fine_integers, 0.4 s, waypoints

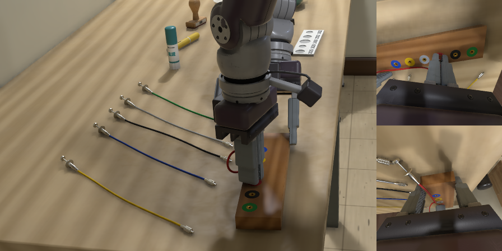R 484 -170 22, -12 53 -84, -97 -24 -1, 60. L 469 -36 36, 0 -1 -100, 13 99 -1, 6. Camera 189 667 489, 42 -79 -44, -90 -42 -10
48355,-17010,2162,-21379,16674,6266,5975,46892,-3580,3599,2097,31295,-97,572

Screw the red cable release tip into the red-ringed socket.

48382,-16977,2208,-21339,16757,6251,4606,46879,-3728,3500,5751,30772,-93,21
